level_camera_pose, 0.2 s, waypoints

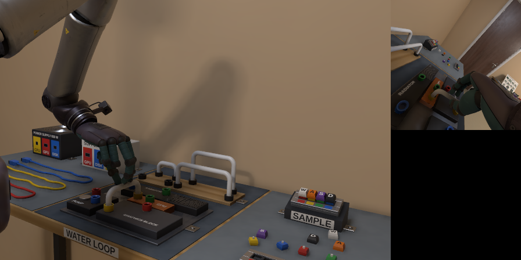R -149 247 781, 28 94 -18, 80 -33 -51, 11, tips 15 33 124, 25 58 125, 6 61 126, -10 39 64, -21 39 59. Camera 328, 1 17 98, 100 -4 0
R463562445528594482580467449011t500500500i500500500m500500500r500500500l500500500

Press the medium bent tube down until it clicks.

R464564445528594482580467449015t500499500i499504500m500501500r500500502
